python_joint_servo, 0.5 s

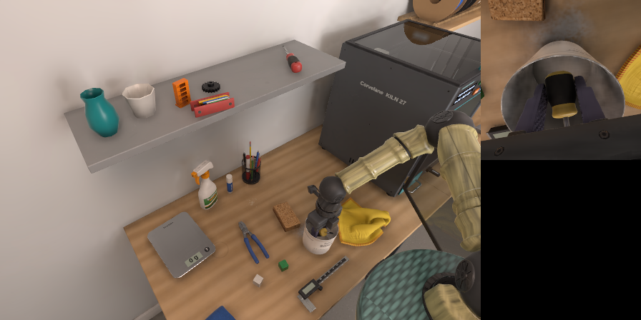R joints 57 86 50 120 -108 54 -112, 423 -98 72, 0 0 -100, -1 -100 0, 35. Torso joints 926. Camera 154 412 916, 59 -41 -70, -58 -81 -1
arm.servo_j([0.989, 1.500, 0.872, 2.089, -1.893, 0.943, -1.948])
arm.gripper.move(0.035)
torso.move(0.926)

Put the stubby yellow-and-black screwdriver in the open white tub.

arm.servo_j([0.973, 1.557, 0.825, 2.034, -1.946, 0.917, -1.941])
arm.gripper.move(0.049)
